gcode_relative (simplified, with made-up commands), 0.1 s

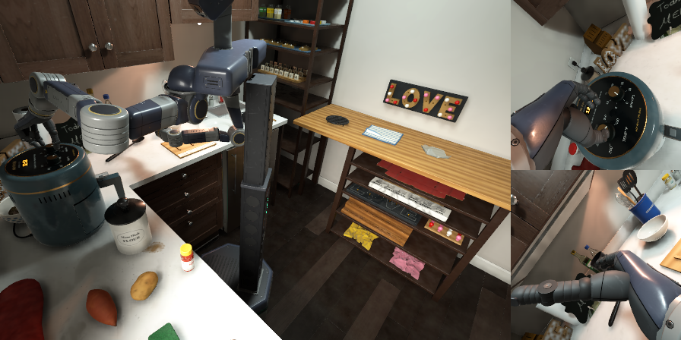R 524 -125 239, 97 23 1, 23 -97 0, 96, tips 104 -19 73, 21 106 124, 4 106 125, -12 107 122, -28 104 102. L 519 355 370, 0 0 -100, -100 0 0, 48, tips 15 -15 125, 24 -78 125, 6 -78 125, -10 -40 66, -21 -39 59. Base. Camera -281 955 818, 15 -81 -56, -98 -21 5

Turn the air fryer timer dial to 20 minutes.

T2 G91 G1 X3.0 Y-2.3 Z0.1 A0.1 B0.0 C6.8 S47.7
